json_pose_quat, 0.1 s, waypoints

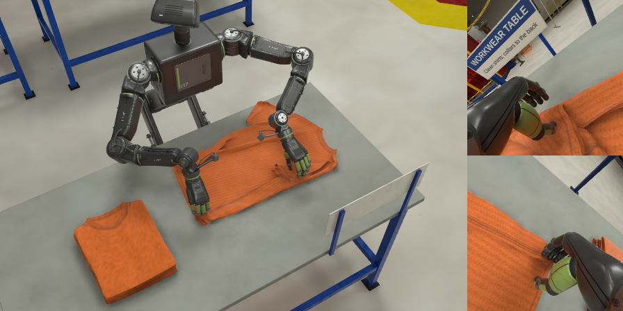R 556 -217 48, -19 3 -98, 97 -12 -19, 42, tips 15 18 124, 21 75 125, 4 75 125, -13 76 122, -28 78 109. L 614 182 56, 26 0 -96, -96 -5 -26, 44, tips 15 -17 124, 21 -77 125, 4 -77 125, -13 -77 122, -28 -79 109. Base. Camera 1631 -672 1721, -56 31 -77, 50 87 -1
{"right": {"position": [0.556, -0.217, 0.048], "rotation": [0.073, -0.745, -0.660, 0.062], "gripper": 0.042, "thumb": [0.015, 0.018, 0.124], "index": [0.021, 0.075, 0.125], "middle": [0.004, 0.075, 0.125], "ring": [-0.013, 0.076, 0.122], "little": [-0.028, 0.078, 0.109]}, "left": {"position": [0.614, 0.182, 0.056], "rotation": [0.094, -0.717, 0.684, -0.095], "gripper": 0.044, "thumb": [0.015, -0.017, 0.124], "index": [0.021, -0.077, 0.125], "middle": [0.004, -0.077, 0.125], "ring": [-0.013, -0.077, 0.122], "little": [-0.028, -0.079, 0.109]}, "base": [0.000, 0.000, 0.000]}

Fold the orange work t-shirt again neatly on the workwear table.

{"right": {"position": [0.559, -0.215, 0.039], "rotation": [0.076, -0.742, -0.663, 0.066], "gripper": 0.041, "ring": [-0.012, 0.075, 0.122]}, "left": {"position": [0.619, 0.182, 0.046], "rotation": [0.093, -0.708, 0.693, -0.095], "thumb": [0.015, -0.016, 0.124], "index": [0.021, -0.076, 0.125], "ring": [-0.013, -0.078, 0.122], "little": [-0.028, -0.080, 0.109]}}
